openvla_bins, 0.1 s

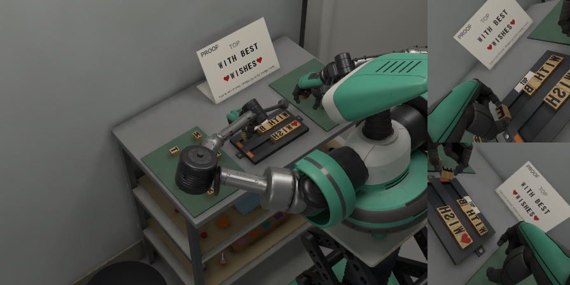R 311 -132 1968, 4 66 75, -87 -35 36, 29, tips 15 16 124, 15 77 125, 6 44 74, -10 40 66, -21 39 60. L 103 -32 1888, 5 67 74, 37 68 -63, 12, tips 15 -28 124, 15 -66 125, 6 -44 63, -10 -42 56, -22 -42 51. Base. Camera 2315, -5 -66 -75

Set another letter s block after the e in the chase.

144 124 135 128 121 120 78 128 128 128 128 128 128 128 128 128 128 128 128 128 128 128 136 123 134 128 117 116 0 128 128 128 128 128 128 128 128 128 128 128 128 128 128 128 128 128 128
